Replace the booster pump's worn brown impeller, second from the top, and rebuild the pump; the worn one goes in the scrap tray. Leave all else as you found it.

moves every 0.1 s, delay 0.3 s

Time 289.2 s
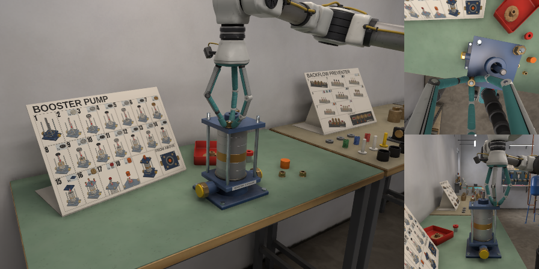C518 R519559450501600500598500522014t500486699i512507699m489506698e597500497

R501498499501569500500
R501498499500572500500e502487500
R501498499500573500500
R501498499500573500500t500511496i486492494m512492495
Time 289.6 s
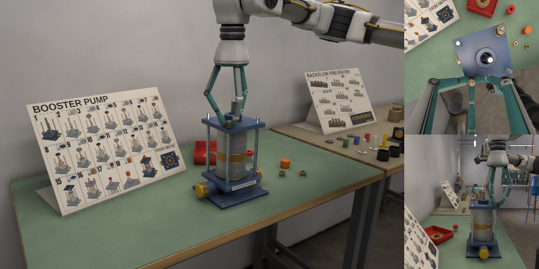C518 R519559450500600500594500465014t500486699i512507699m489507698e597497497

R501499499500573500500e502487498
R501498499500573500500
R501498499500573500500
R501498499500573500500e502485496
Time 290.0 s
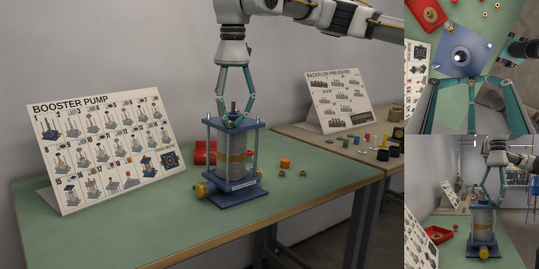C518 R519559449500600500536500407014t500486699i512507699m489506699e598493497

R501498499500573500500
R501498499500573500500e502482494
R501498499500573500500
R501498499500573500500e501482492
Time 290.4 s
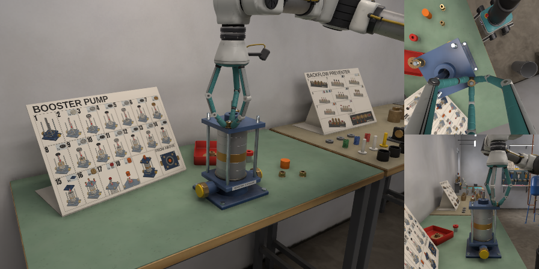C518 R519559450500600500454500411014t500486698i511507699m488507699e599489496

R501498499500573500500i486490494m514490494
R501498499500573500500e503479490
R501498499500573500500t500512496i485490494m515490494
R501498499500573500500
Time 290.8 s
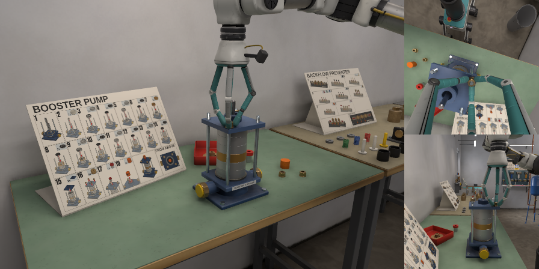C518 R519559450500600500403500476014t500486698i511507699m488507699e600483494

R501498499500573500500t500513496i483489493m516489493e502480487
R501499499500573500500t500514495i482489492m517488492
R501498498500573500500e503477483
R501498498500573500500i481488492m518488492
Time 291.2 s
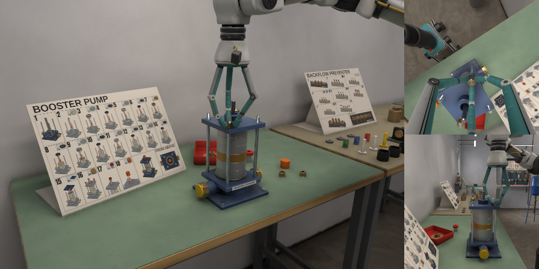C518 R519559450500600500418500557014t500486698i512507699m489507699e601476491

R501498499500573500500t500515495i480487491m519487491e502478480
R501498499500567500500t500511496i485490494m514490494
R501498499500537500500t500504499i495497498m505497498
R501498499500500500500t500499500i500501500m499500500
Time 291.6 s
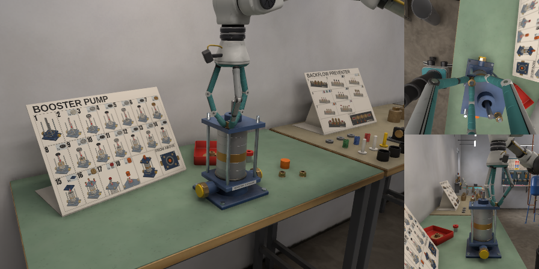C518 R519560450500600500489500599014t500487698i512507699m489507698e602468485

R501498499500464500500t500499500i501501500m499501500e498512511
R501499499500442500500t500498500i501501500m498501500
R501499499500430500500t500498500i502500500m498501500e497522518
R500500499500426500500t500498500
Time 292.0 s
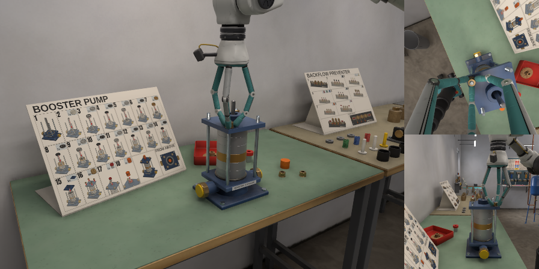C518 R519559450500600500524500597017t500485699i513508699m488507699e602464482

R500499499500425500500e496524516
R500499499500425500500t500500499
R500499499500425500500t500499500i501501500m498501500e498523514
R501500499500425500500
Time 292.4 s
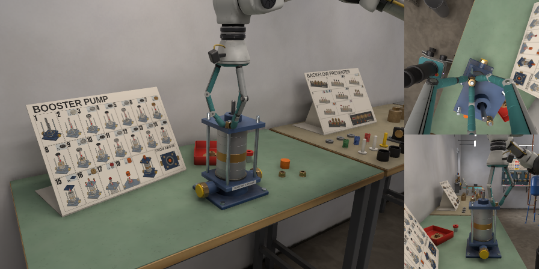C518 R519559450500600500448500585022t500483699i515509699m485508699e602470487

R500500499500425500500t500498501i502501500e498520510
R500499499500425500500
R500499499500425500500
R501499499500425500500e497519507
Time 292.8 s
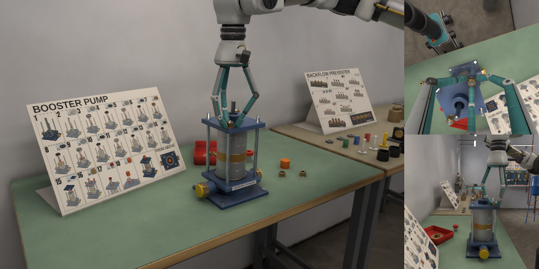C518 R519559450500600500401500515024t500482699i516509699m484509699e600478492

R501499499500424500500
R500499499500424500500
R500499498500424500500e497518504
R500500499500425500500
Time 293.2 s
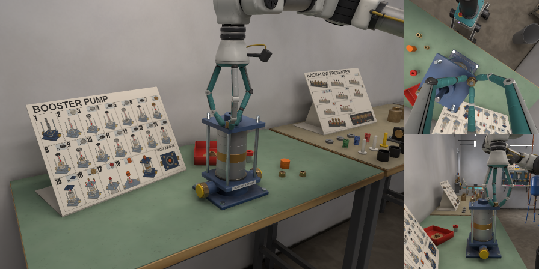C518 R519559450500600500425500434026t500481699i517510699m484509699e599485495

R500499499500425501500e498512503
R501499499500428500500t500501500i498499500m501499500
R500499498500440500500t500504500i496498500m503498500
R500500498501457500500
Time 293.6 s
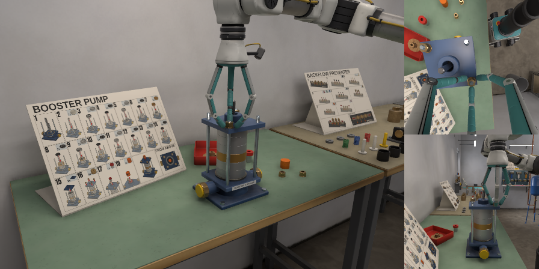C518 R519559450500600500504500400026t500481699i517510699m484509699e598491496

R500500498500475500500t500504500i496498500m503498500
Rt500499500i497498500m503498500
R501499499t500504499i494497498m505497499
Rt500511496i487492494m513493495
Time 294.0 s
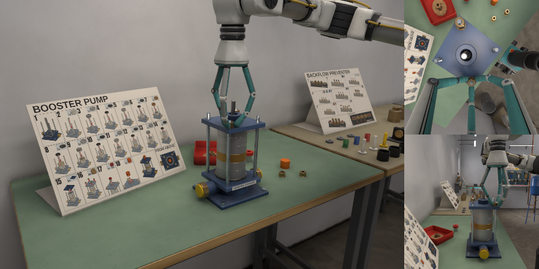C518 R519559450500600500564499423019t500484699i514508699m486508699e598495497

Rt500518494i479488490m520489491
Rt500516494m520489491
R500498499500509501500
R501498499500523500500e501495500
R501498499500541500500
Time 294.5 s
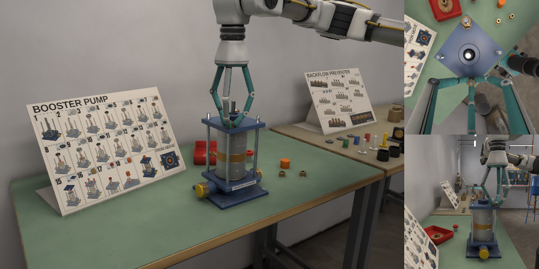C518 R519559450500600499569499427014t500486698i511506699m488506699e598496497

R501498499501555500500
R501499499501564500500e503487498
R501499499500568500500
R500498499500569500500
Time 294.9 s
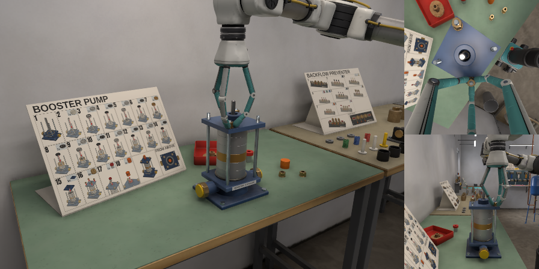C518 R519560450500600499552499414014t500486698i511507698m489507698e598494497

R501498499500570500500e503486497
R501499499500570500500
R501499499500570500500e504483496
R501499499500569500500
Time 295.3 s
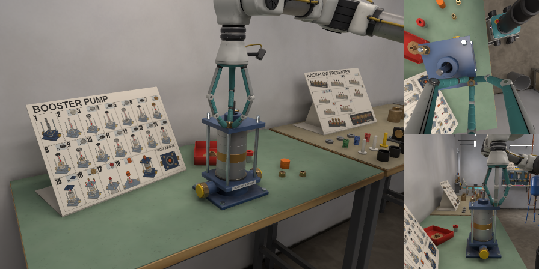C518 R519560450500600500478500402014t500486698i511507698m489507698e599490497

R501498499500569500500e501482492
R501498499500570500500t500514495i480489491m520487491
R501498499500570500500e503482492
R501499499500570500500
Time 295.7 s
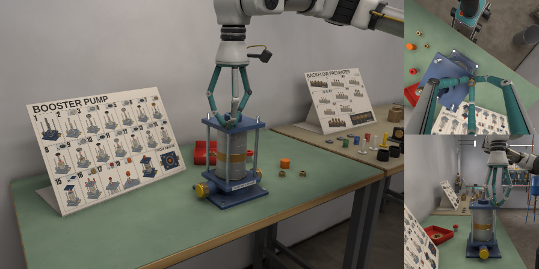C518 R519560450500600500414500449014t500487698i511507698m489507698e600485495

R501499499500569500500e502481489
R501499499500563500500
R501498499500550500500
R501498499500539500500
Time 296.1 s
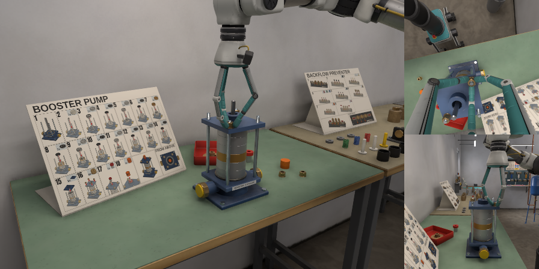C518 R519560450500600500404500527014t500487698i511507698m489507698e600478492

R501498499500532500500e501490493
R501498499500530500500
R501498499500530500500
R501499499500530500500
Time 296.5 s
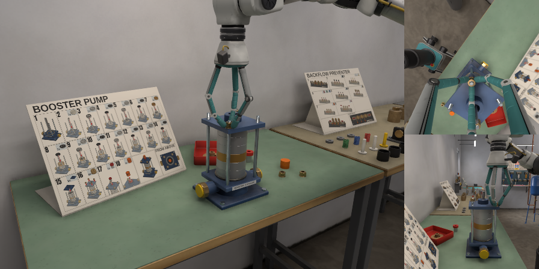C518 R519560450500600500439500579014t500487698i511507698m489507698e601473489

R501498499500530500500
R501498499500529500500e501491492
R501498499500529500500i478491491m518486491
R501498499500529500500
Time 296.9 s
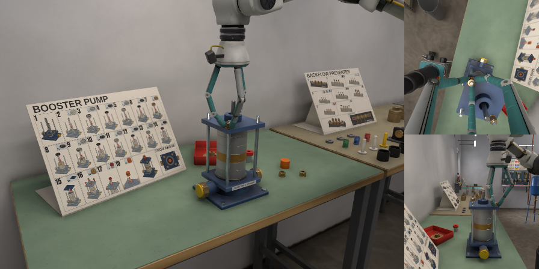C518 R519560450500600500470500595014t500487698i511506698m489507698e602470487

R501498498500530500500
R501498499500530500500
R501498499500530500500e501490490
R501498499500524500500i478493491
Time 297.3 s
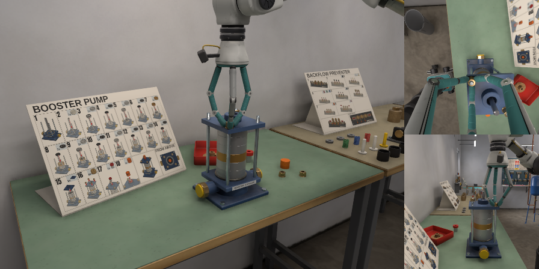C518 R519560450500600500504500600014t500486698i512506699m490507698e602467484

R500498499501515500500
Ri477494491m516484491
Ri475494491
hold
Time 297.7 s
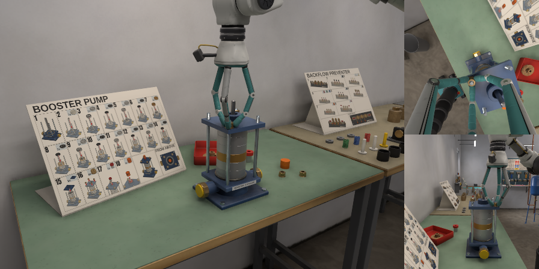C518 R519560450500600500536500593014t500486698i513506699m490508698e602464481

hold
R501498499
Rt500510497i482495494m512487494
Rt500504499i494498498m504496498
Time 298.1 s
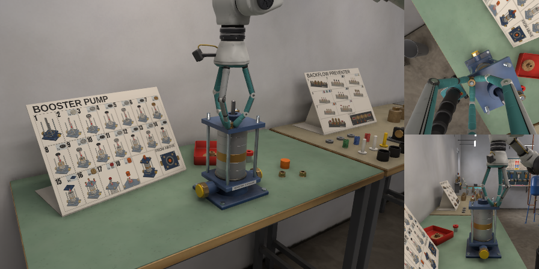C518 R519560450501600500541499591014t500487698i512506699m490508698e602463480

Rt500499500i500501500m499500500
Rt500499500i501501500m499501500
Rt500498500i501501500m498501500
Rt500498500i501501500m498501500
Rt500497500i503502500m497501500
Ri502502500
Rt500498500i503502500m497501500
Rt500498500i502502500m497501500
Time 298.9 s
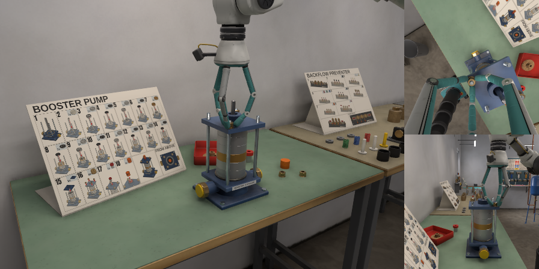C518 R519559450500600500542499591020t500483699i515507699m487510699e602463480

R500498499t500498501m497501501
R500493499t500498501m497500501
R501485499500499500500
R502476500500491500500
R505470503500481500500m501500500
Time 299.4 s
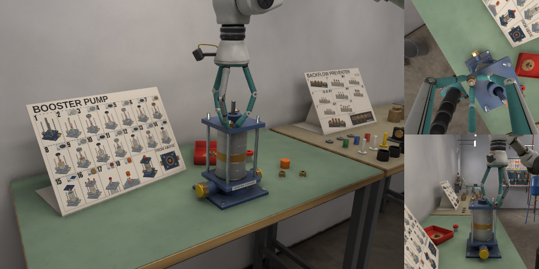C518 R519559450500600500542499591029t500479699i518510699m483511699e602463480

R512468510500469500500t500505499i495497499m506497499
R520470518500460500500t500501500i499500500m501500500e521497527
R531473528500455500500e530497537
R539477535500453500500e537500544
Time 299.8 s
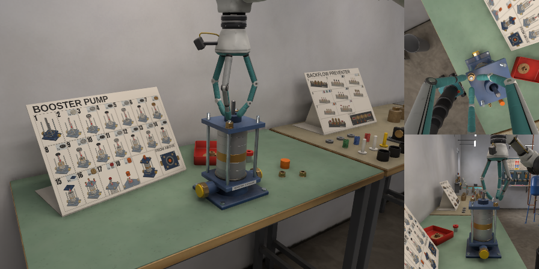C518 R520552450500600500530500596030t500479700i519510699m482511700e604462481

R546484541500453500500e542505550
R548493543500453499500e545511551
R549504544500453499500e545517550
R548513542500453499500e544523548
